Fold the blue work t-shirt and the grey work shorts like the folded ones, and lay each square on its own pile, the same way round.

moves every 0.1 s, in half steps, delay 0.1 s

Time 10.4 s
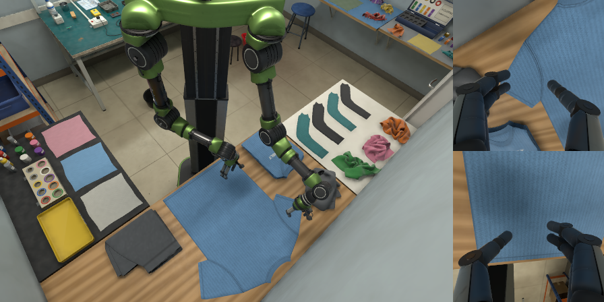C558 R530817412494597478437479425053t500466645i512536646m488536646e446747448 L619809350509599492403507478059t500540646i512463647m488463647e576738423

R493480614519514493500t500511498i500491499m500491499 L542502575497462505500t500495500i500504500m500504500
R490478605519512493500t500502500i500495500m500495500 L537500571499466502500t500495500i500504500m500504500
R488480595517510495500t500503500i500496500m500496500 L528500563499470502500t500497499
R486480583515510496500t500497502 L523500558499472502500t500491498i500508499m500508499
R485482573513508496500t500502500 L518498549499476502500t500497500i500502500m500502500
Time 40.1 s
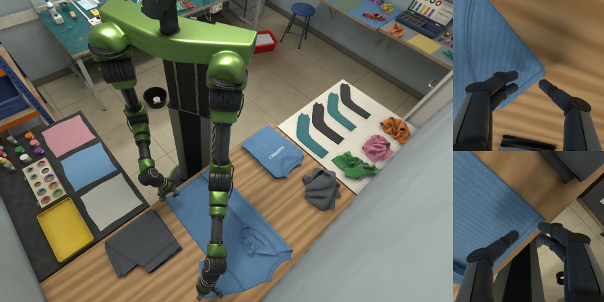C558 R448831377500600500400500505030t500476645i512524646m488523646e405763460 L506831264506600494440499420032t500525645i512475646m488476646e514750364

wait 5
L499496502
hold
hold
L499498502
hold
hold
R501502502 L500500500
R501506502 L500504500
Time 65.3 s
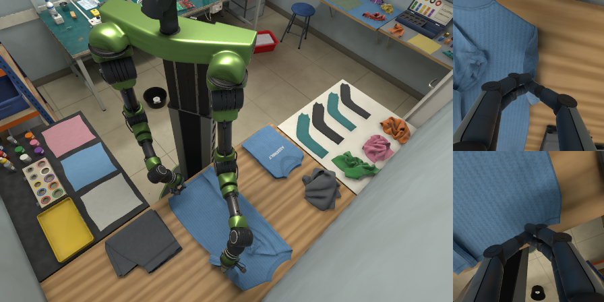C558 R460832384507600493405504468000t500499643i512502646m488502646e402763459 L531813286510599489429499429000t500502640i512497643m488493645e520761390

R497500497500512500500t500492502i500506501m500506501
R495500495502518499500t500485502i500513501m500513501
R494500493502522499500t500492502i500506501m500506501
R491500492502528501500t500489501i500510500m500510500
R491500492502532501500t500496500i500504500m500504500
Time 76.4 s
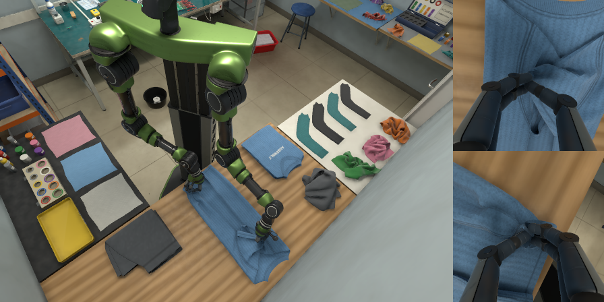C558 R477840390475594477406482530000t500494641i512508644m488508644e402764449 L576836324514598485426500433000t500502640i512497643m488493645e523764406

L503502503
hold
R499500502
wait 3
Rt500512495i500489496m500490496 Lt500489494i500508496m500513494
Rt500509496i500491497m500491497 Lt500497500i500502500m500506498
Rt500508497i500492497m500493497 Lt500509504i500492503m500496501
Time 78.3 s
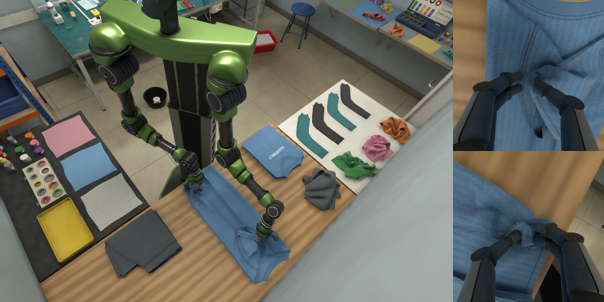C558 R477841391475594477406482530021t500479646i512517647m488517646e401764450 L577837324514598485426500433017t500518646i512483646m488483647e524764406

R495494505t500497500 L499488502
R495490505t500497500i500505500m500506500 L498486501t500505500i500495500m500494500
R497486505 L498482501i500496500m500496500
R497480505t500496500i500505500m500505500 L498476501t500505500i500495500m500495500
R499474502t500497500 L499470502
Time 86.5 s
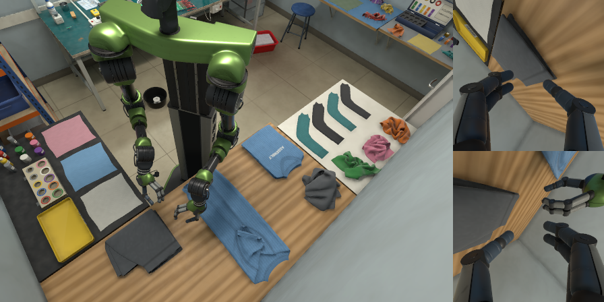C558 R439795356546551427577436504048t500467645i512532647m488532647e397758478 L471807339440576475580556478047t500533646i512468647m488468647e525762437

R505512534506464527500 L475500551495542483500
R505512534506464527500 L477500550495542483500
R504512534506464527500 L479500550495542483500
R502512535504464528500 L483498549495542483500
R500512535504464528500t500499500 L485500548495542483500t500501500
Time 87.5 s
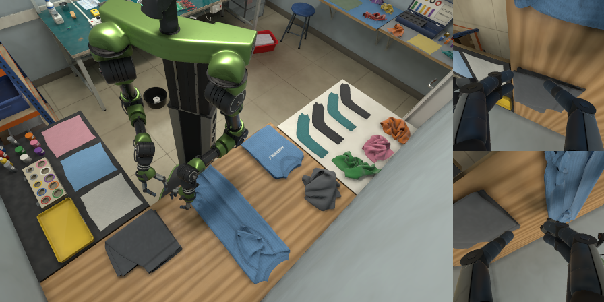C558 R440800371550576460584468544049t500466645i512532647m488532647e395756481 L463807361455589502561532428048t500534646i512468647m488468647e535760437

R498502513 L499498517498514494500
hold
R501500502500498500500
R500500500 L500500500
hold
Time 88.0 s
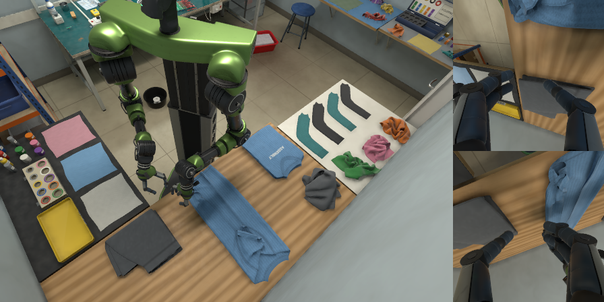C558 R439801374547581466581475553049t500466645i512532647m488532647e394756482 L463807365460592505554528421048t500534646i512468647m488468647e537759436

hold
hold
hold
R502500499 L500500500
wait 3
R498502513503488510500 L500498515496514495500
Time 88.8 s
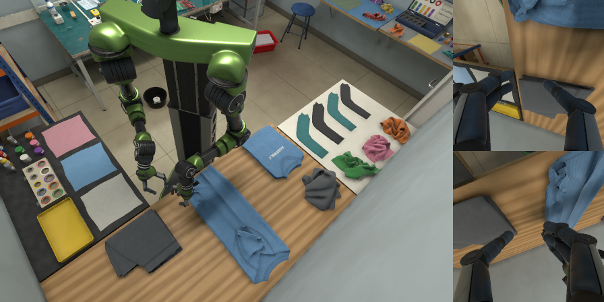C558 R440801374548581466581475553049t500466645i512532647m488532647e394756481 L463807365460591505554528421048t500534646i512468647m488468647e537760436

R495504524504476520500 L498498528495528489500
R490506532505466526500 L498496538491538484500
R487506535506464527500 L499494540491540484500
R485506534506462527500 L501494539491540484500
R482506532506462529500 L500492537491540484500
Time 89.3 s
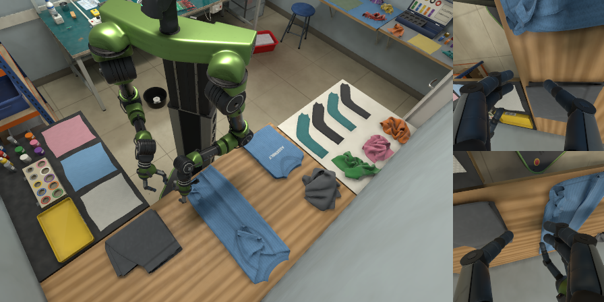C558 R438803380540589478572484567049t500466645i512532647m488532647e392755482 L463807371470595508538520410048t500534646i512468647m488468647e541759435

R482504530504462530500 L502492537491540484500
R480502531504462530500 L504490534491540484500
R479500529506462527500 L505490532491540484500
R477500527506464527500i500501500m500501500 L504490530489538484500i500499500
R477498523506466527500 L504490528489536484500
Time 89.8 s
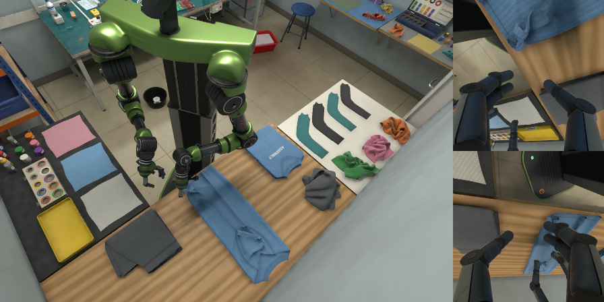C558 R433803386525596491553494585049t500466645i512532647m488532647e390755483 L464805379484598508512510401048t500534646i512468647m488468647e546758432

R479498521505468526500 L505490526490534486500
R480496518504470522500 L506490521492530488500
R482496516504474520500 L505490517493526490500
R485496513503478518500 L504492515493522490500
R486496510502480516500 L503492512493520491500
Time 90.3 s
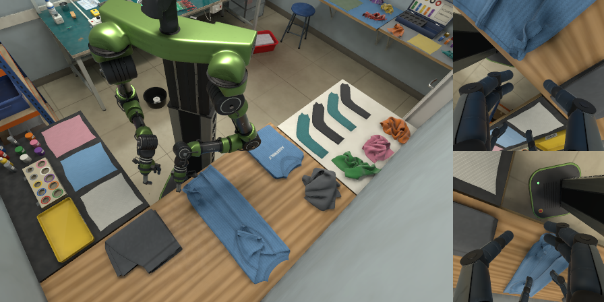C558 R428803391509600498533499594049t500466645i512533647m488533647e388754484 L465803383495600504489503401048t500534646i512467647m488468647e550757427

R490498507501484512500 L503494510494516493500
R491498505501488510500 L502494508496512495500
R493498504502492506500 L502496506497508497500
R495498504501494504500
hold
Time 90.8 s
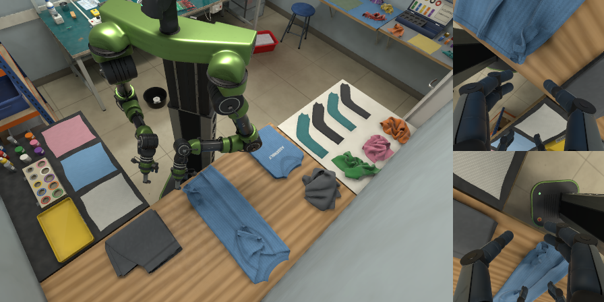C558 R426802392501600500524500597049t500466645i512533647m488533647e387753484 L466802385500600500479500402048t500534646i512467647m488468647e552756425

L501500502500502500500
hold
hold
hold
B500500502
B499499509
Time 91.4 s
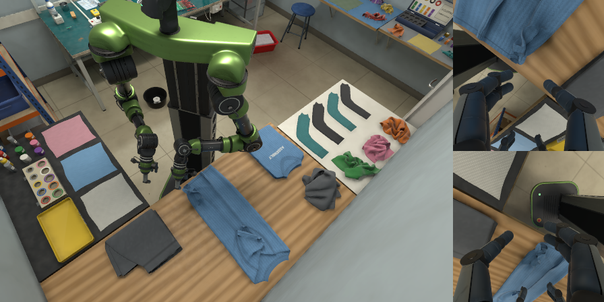C558 R426802392500600500522500597049t500466645i512533647m488533647e387753484 L466802385500600500478500402048t500534646i512467647m488468647e553756425

B498498519
B497497530
B496497539
B495496548
B494495557
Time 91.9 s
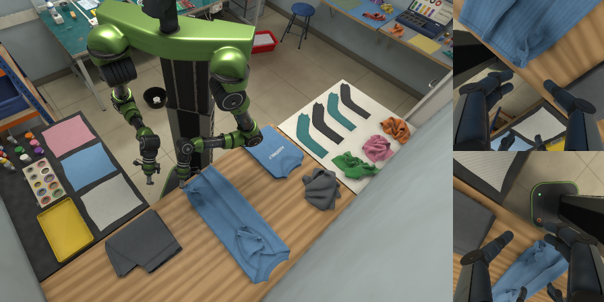C558 R431802390500600500513500599049t500466645i512533647m488533647e384753479 L471802387500600500488500401048t500534646i512467647m488468647e553756433

B494494565
B493493571
B493492576
B492492580
B492492583
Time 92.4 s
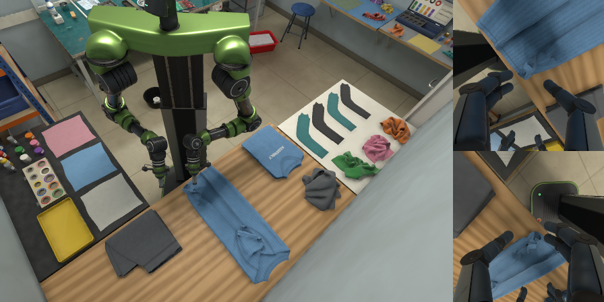C558 R444802387500600500488500599049t500466645i512533647m488533647e377753462 L484802394500600500512500401048t500534646i512467647m488468647e552756458

B492492584
B492492584
B492492583
B492492581
B493493578
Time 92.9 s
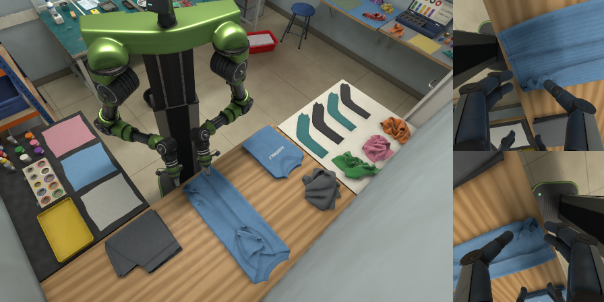C558 R460802388500600500459500591049t500466645i512533647m488533647e374753440 L497802406500600500541500409048t500534646i512467647m488468647e543756487

B493494573
B493494566
B494494558
B495495550
B496496542
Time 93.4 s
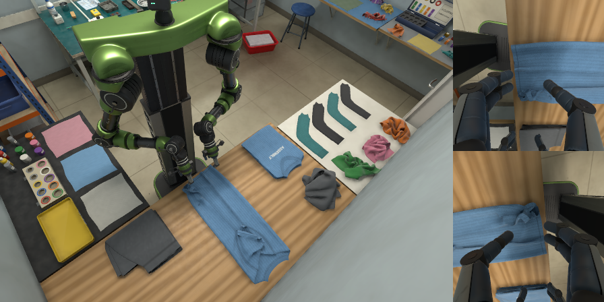C558 R473802392500600500439500579049t500466645i512533647m488533647e377753421 L504802418500600500562500421048t500534646i512467647m488468647e528756509

B497497532
B498498522
B499499511
hold
hold
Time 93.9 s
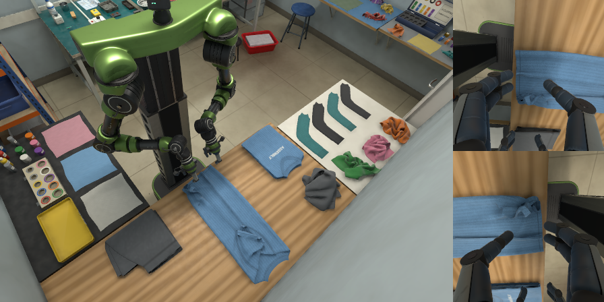C558 R477802394500600500432500573049t500466645i512533647m488533647e379753413 L505802423500600500569500427048t500534646i512467647m488468647e521756517

hold
R500504500 L500504500
R500514500e500516500 L500514500e500516500
R500532500e500532500 L500532500e500532500
R500550500e500548500 L501550502e500546500
R500562500e500552500 L500562500e501552502
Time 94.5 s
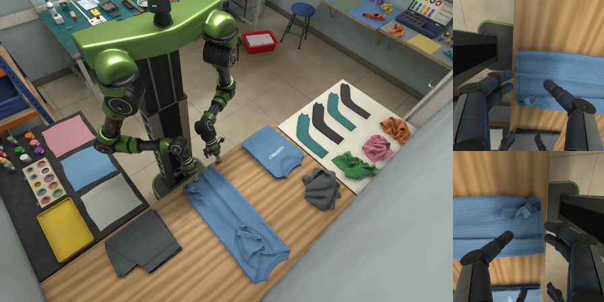C558 R477806394500600500432500573049t500466645i512533647m488533647e379755413 L505805423500600500568500427048t500534646i512467647m488468647e521758517

R500560500e500552500 L500560500e501552502
R498556501e499552498 L500556500e500552500
R499552502e499552498 L498552501e500552500
R501552502e500552500 L499550502e500552500
R500552500e500552500 L499552502e500552500
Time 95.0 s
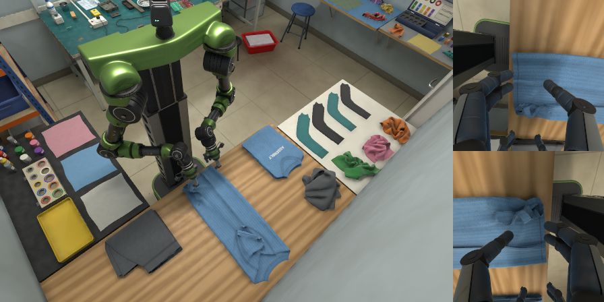C558 R477818394500600500432500573049t500466645i512533647m488533647e379766413 L505818423500600500568500427048t500534646i512467647m488468647e521769517

R500552500e500552500 L500552500e500552500
R500550500e500552500 L500552500e500552500
R500546500e500552500 L500546500e500552500
R500536500e502552499 L500536500e500552500
R500522500e500538500 L500522500e499536498
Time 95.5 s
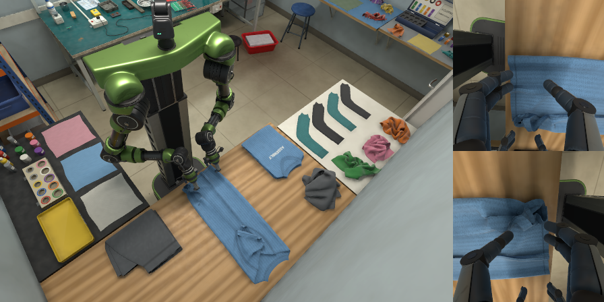C558 R477829394500600500432500573049t500466645i512533647m488533647e379778413 L505829423500600500568500427048t500534646i512467647m488468647e521781517

L500510500
hold
hold
R500502500t500499500i500501500m500501500 L500502500t500501500m500499500
R499504498t500496500i500503500m500504500 L502504499t500502500i500498500m500497500
R499506496 L503506497
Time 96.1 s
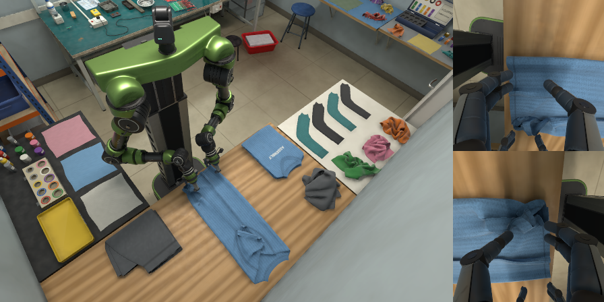C558 R477831393500600500432500573050t500466645i512533647m488533647e379782413 L505831423500600500568500427049t500534646i512467647m488467647e521785517

R498508492t500496500i500504500m500504500 L503508497500502500500t500504500i500496500m500496500
R497510490500502500500t500495500i500506500m500505500 L505512495
R497514488i500504500 L507514494500502500500t500504500i500497500m500497500
R497516488t500492500i500508500m500508500 L509518493500502500500t500504500i500496500m500496500
R497520488498502501500t500496500i500504500m500504500 L507520494t500504500i500496500m500496500
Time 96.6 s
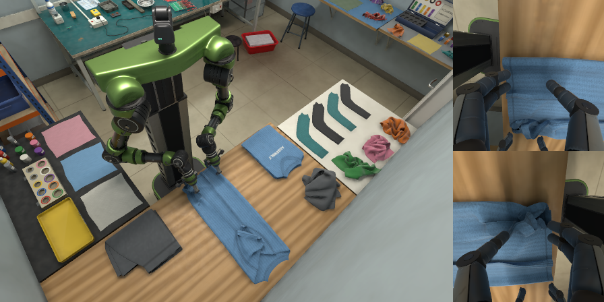C558 R476833392500600501433500574063t500459645i512539647m488540647e379782415 L507833422500600500568500426058t500539646i512463647m488463647e520785517

R500520492t500493500i500507500m500507500 L505524495500502500500t500505500i500495500m500495500
R500522494500502500500i500505500 L503524495500504500500i500496500
R499524496 L503526497
R499524498 L502526499
R500526500 L502524499500500500500
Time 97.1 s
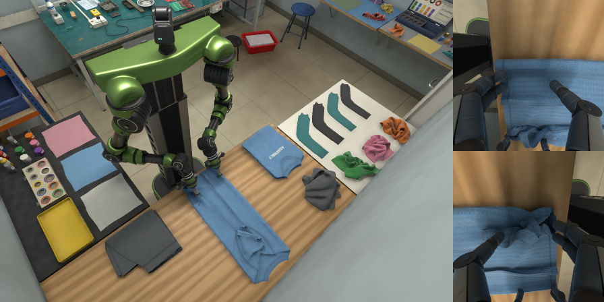C558 R476838390500600500433500575079t500451646i512547647m488547647e380782416 L508838421500600500566500425069t500544646i512458647m488458647e518785517

R500524500 L500522500
R500520500501500502500 L500520500
R500516500 L500516500
R500512500 L500512500
R500508500 L500508500501500502500
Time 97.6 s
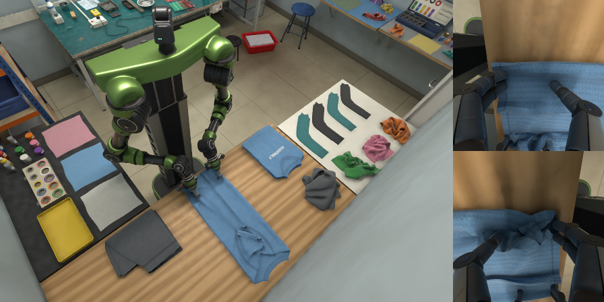C558 R476842390499600501433499575079t500451645i512547647m488547647e380782417 L508843421500600500566500425069t500544646i512457647m488458647e518785517

hold
hold
hold
R499504502t500499500 L499504502i500499500
R495504505 L497504505t500500499m500499500
R490504509 L492502509
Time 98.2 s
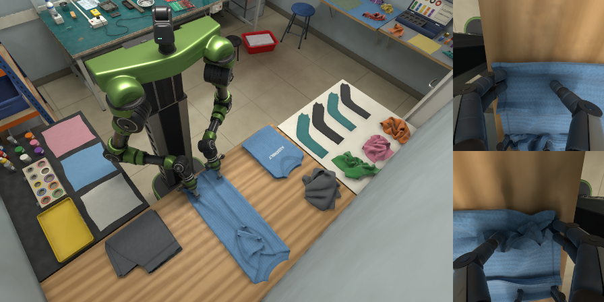C558 R476843390499600500433499575079t500451645i512548647m488548647e380782417 L508843421499600501566501425069t500544646i512458646m488457647e518786517

R485504515 L489502513
R482502518 L485502519t500499500i500498500
R481502520 L483502521
R481502520t500503501 L481502522
R481504520 L483502520i500498501
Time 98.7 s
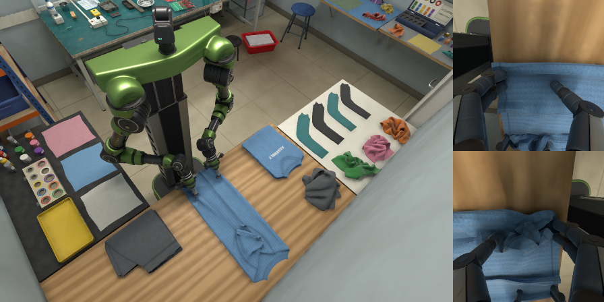C558 R474843392499600500433500575082t500448645i512548647m488548647e377781414 L505843423499600500566501425069t500545645i512458646m488457646e521785518

R484504517t500504501 L487502514t500499501
R489504512 L491502511i500498501
Ri500498500m500498500
Rt500506500i500495500m500495500 Lt500498500i500498500
Rt500507500i500495500m500494500
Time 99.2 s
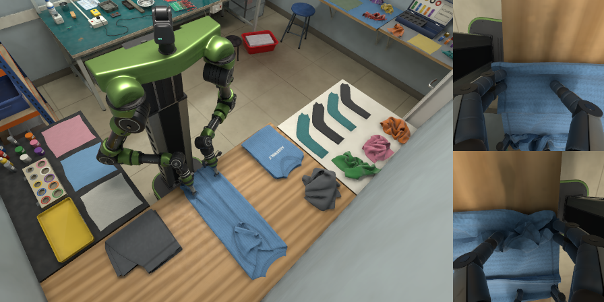C558 R471843395500600500433500575081t500449646i512547647m488547647e374779411 L503843426499600500566501425070t500544646i512457647m488457646e524784518

Rt500507500i500496500
Ri500497500m500497500 Lt500499500
Rm500498500
hold
Rt500503500 Li500500499
R497504503t500502500
R495504505 L499502502
R494504508 L495504505
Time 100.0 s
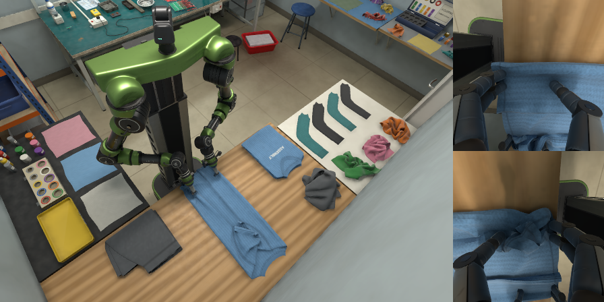C558 R471843395500600500433500575071t500453645i512542647m488541647e374779411 L503843426499600500566501425069t500544646i512456646m488456646e524784518

R491504511 L493504510t500501500
R487504512 L489504513t500501500i500500501m500501501
R484504517 L488504516
R481504520 L485504519t500499500m500501500
R479504523 L483502521t500498500i500501500
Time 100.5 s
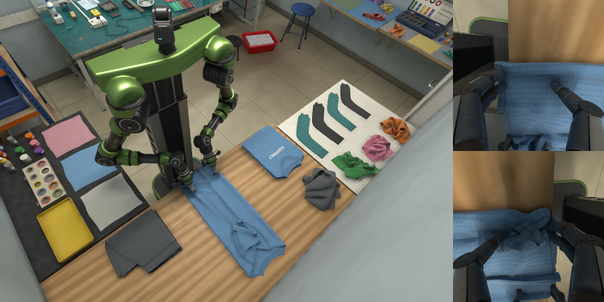C558 R470843397500600500433500575072t500452645i512541647m488541647e372778408 L501843427499600500566501425071t500546645i512456647m488457647e526783518

R479504523i500501500 L481502522t500497500i500502500m500501499
R477504523 L483502521t500493500i500505500m500504500
R477504523t500502500 L483502520t500493500m500504500
R477504523 L483502521
R479504523 L481502522i500503500m500503500
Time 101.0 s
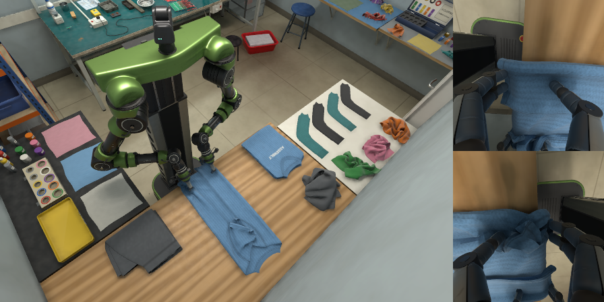C558 R466843402500600500433500575072t500452645i512542647m488541647e370776400 L498843432500600500566500425064t500542645i512460647m488460647e532782518

R479504523 L481504522t500502500i500497500m500497500
R479504523t500499501i500506500m500507500 L481504522t500504501i500496500m500495500
R479504523 L481502522
R479504521 L483502520t500501501
R482504518 L486504516t500499500m500499500
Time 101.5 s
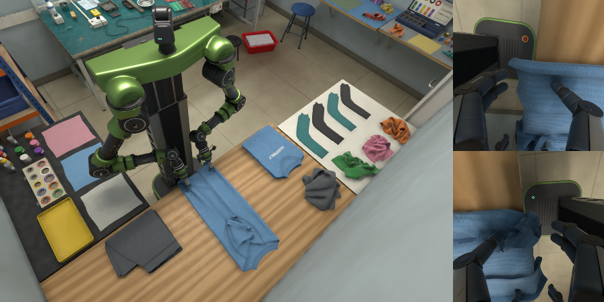C558 R462843406500600500433500575080t500449645i512546647m488546647e370774390 L494843436500600500566500425070t500546646i512458647m488458647e538782515

R485504515t500504500 L489504513
R489504512 L491504513t500497500
Rt500505500 Lt500496500
R493504506
R495504504t500505501 Lt500495500
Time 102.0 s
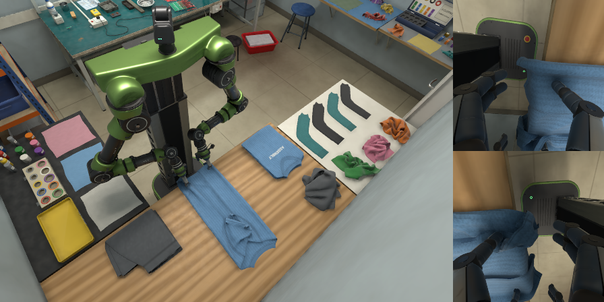C558 R460843409500600500433500575082t500449645i512548647m488548647e372774383 L492843438500600500566500425072t500547646i512458647m488457647e541782513

Rt500505501
Rt500506501 Lt500495500
hold
hold
Rt500505500
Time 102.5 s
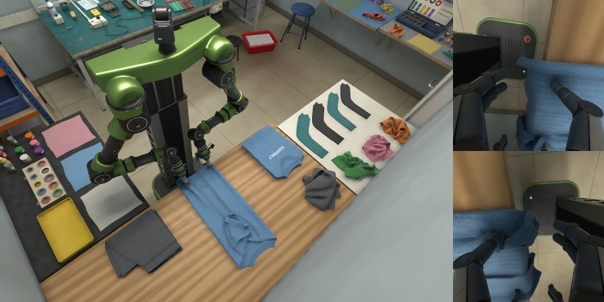C558 R459843409500600500433500575080t500450646i512548647m488548647e373773382 L492843438500600500566500425069t500544645i512458647m488457647e541782513

hold
hold
hold
hold
Rt500503500
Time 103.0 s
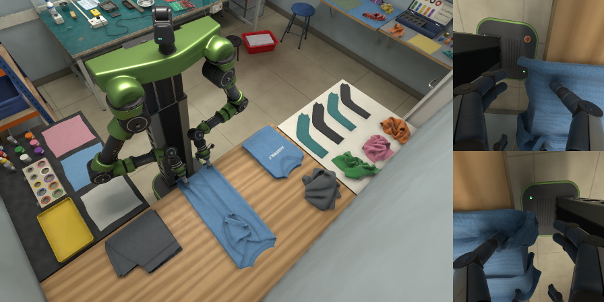C558 R459843409500600500433500575078t500452645i512548647m488548647e372773382 L492843438500600500566500425069t500544645i512458647m488457647e541782513

hold
hold
Rt500502501
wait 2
Lt500498501
Rt500502500
hold
L499502502
R498502501 Lt500499500
R498500501 L501498502
R498496501i500499500m500499500 L501496502t500498500
R499492502 L501490502
R499488502 L500486500
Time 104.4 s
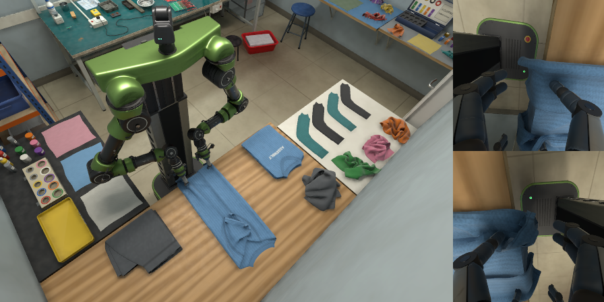C558 R459843409500600500433500574079t500452645i512548647m488548647e372773383 L492843438499600500566501425068t500543646i512458647m488457647e541782513

R501482502 L500482500
R500480500 L500480500t500500499i500501500m500501500
R501476498t500504500i500497500m500496500 L501476498
R503472497t500502500m500497500 L503472497i500500499m500501500
R511466488t500504500i500497500m500496500 L509466489i500501500m500502500
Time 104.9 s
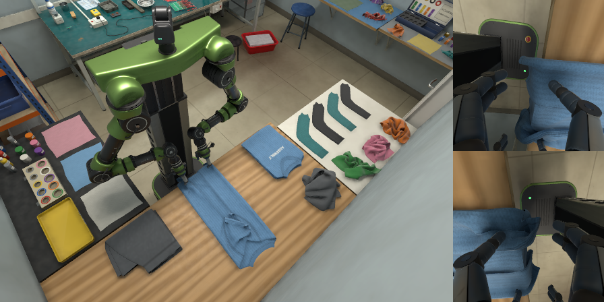C558 R459839409499600501433499575075t500454646i512546647m488546647e372773383 L492839438499600501566501425067t500542645i512458647m488457647e540781513

R519460480t500501500i500497500m500498500 L519460480t500499501m500500499
R532454468t500503500m500497500 L532456466t500496500i500503500m500503500
R543452454t500501500i500497500 L543454454t500498500
R553460445t500504500m500497500 L553460445t500496500i500503500m500504500
R557468438t500501500i500498500m500498500 L558468440t500500501i500501500m500502500
